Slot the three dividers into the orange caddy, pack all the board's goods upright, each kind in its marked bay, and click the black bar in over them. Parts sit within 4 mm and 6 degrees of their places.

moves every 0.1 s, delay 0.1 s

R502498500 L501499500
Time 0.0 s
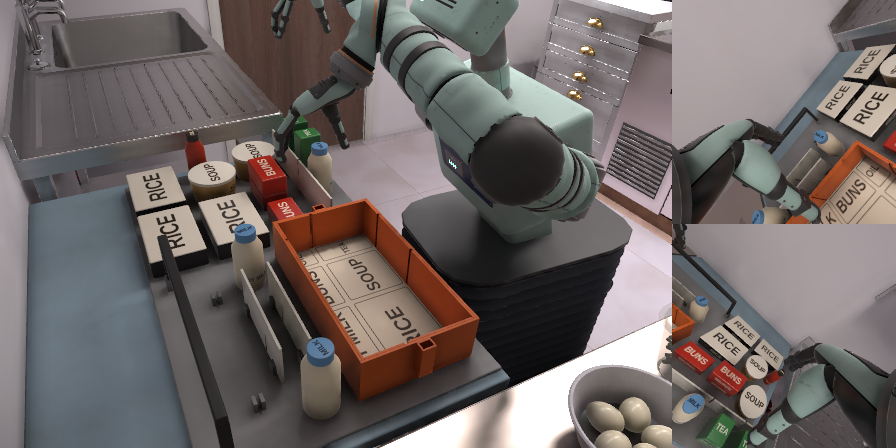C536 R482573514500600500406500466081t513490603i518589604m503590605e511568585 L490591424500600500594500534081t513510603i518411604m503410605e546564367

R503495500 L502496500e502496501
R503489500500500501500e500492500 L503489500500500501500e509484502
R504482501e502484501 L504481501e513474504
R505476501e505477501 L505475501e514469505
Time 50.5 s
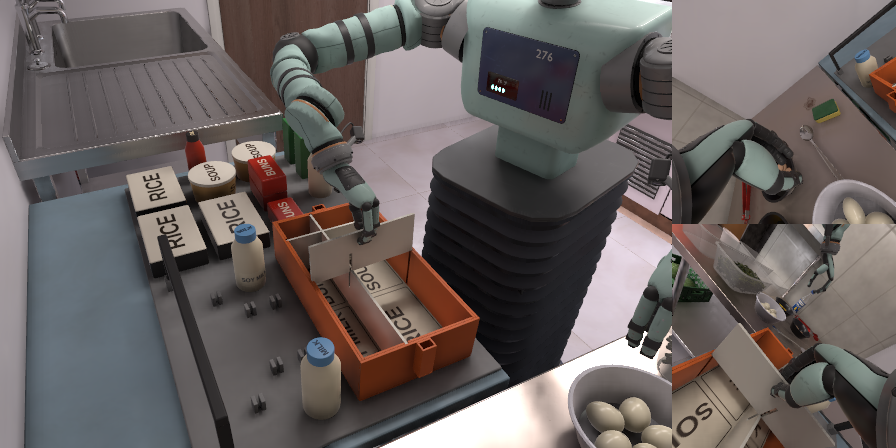C536 R510624413508599490553488416000t514537603i518547605m503546605e479584508 L578599340500600500570500571020t513477605i518445605m503444605e667545376

R501500501
R501499501499500501500
hold
hold
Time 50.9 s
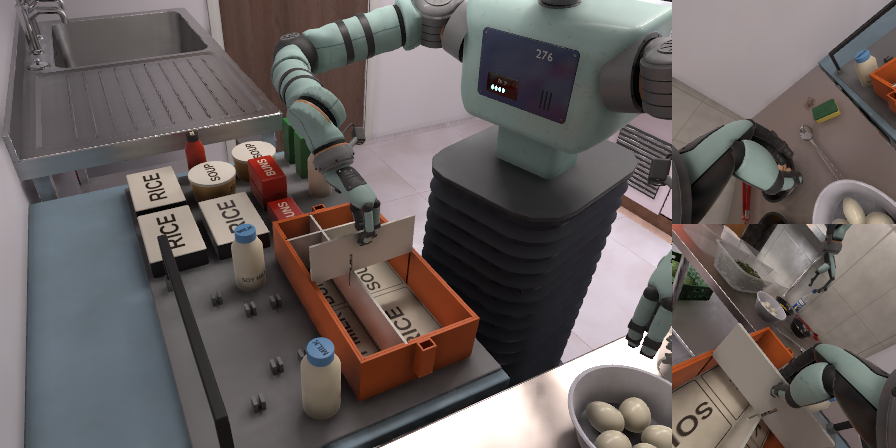C536 R510624413507599490553488416000t514537603i518547605m503546605e479584508 L578600340500600500570500571020t513477605i518445605m503444605e667545376

R501500502500500501500
R501501502
R501503502499500501500e500499500
R501506502499501502500
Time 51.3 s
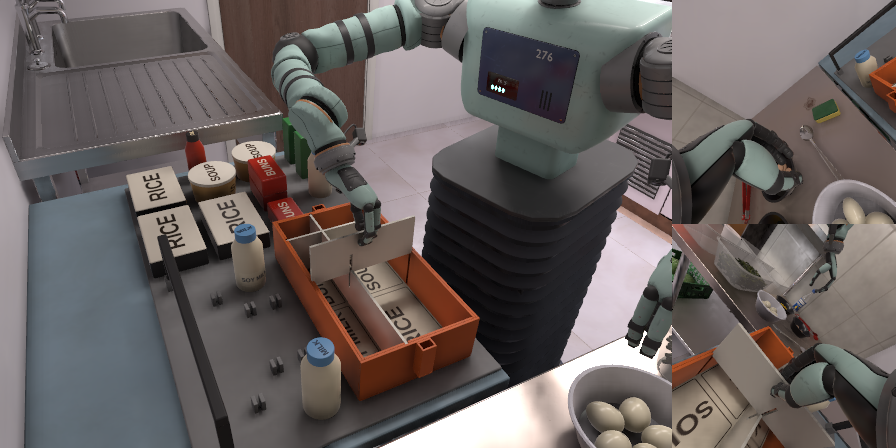C536 R510625413506599490553488416000t514537603i518547605m503546605e479584508 L578599340500600500570500571020t513477605i518445605m503444605e667545376

R501510502i497469479m501484490
R501512502
R500511501
R500508501
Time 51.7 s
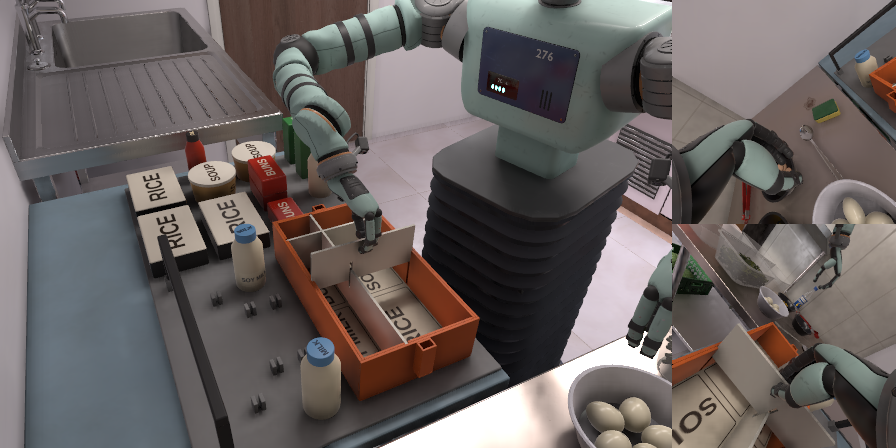C536 R510630413504599489553489416000t514537603i518546605m504546605e479586508 L578599340500600500570500571020t513477605i518445605m503444605e667545376

R500504502
R500502502
R501501500
R501500499
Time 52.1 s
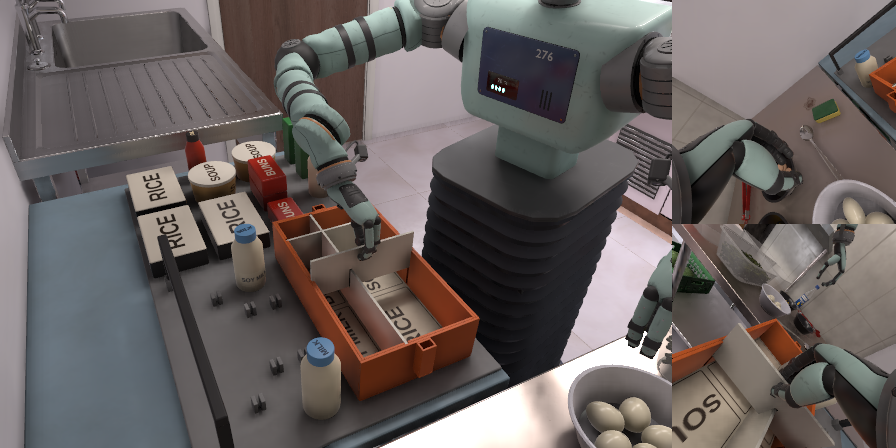C536 R510632413504599489553489416000t514537603i518546605m504546605e480588508 L578599340500600500570500571020t513477605i518445605m503444605e667545376

R499499500
R498499502
R499500504
R499500505
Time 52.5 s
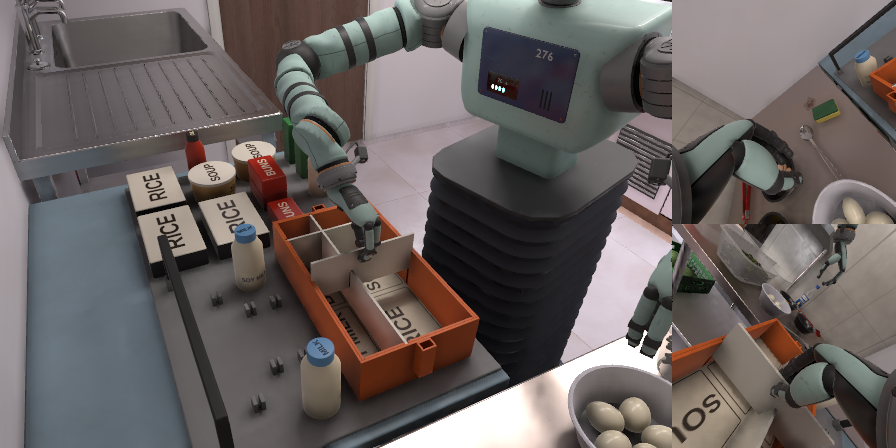C536 R510633413504599489553489416000t514537603i518546605m504546605e480588508 L579599340500600500570500571020t513477605i518445605m503444605e667545376

R501500503
R502500501t502538473
R502500500
R501500498
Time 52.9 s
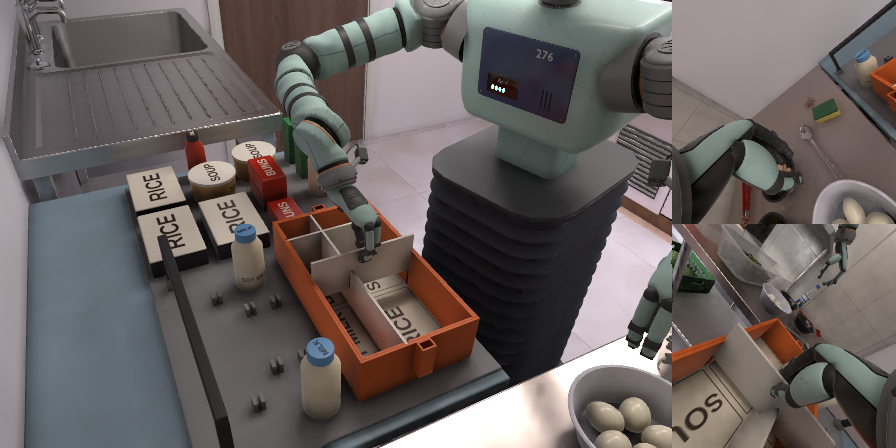C536 R510634414504599489553489416000t514536604i518546605m504545605e480588508 L578600340500600500570500571020t513477605i518445605m503444605e667545376

R499499500
R498499503
R499500503
R500500502
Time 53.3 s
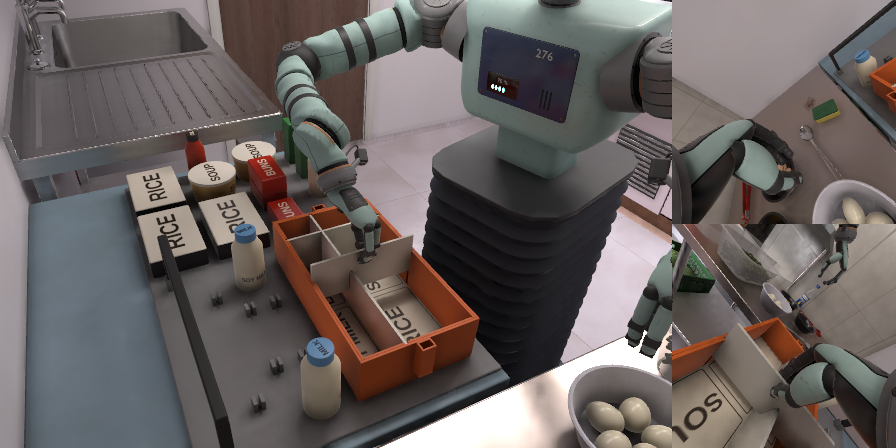C536 R510634413504599489553489416000t514536604i518546605m504545604e480588508 L579599340500600500570500571020t513477605i518445605m503444605e667545376

hold
hold
R501502501
R501505501
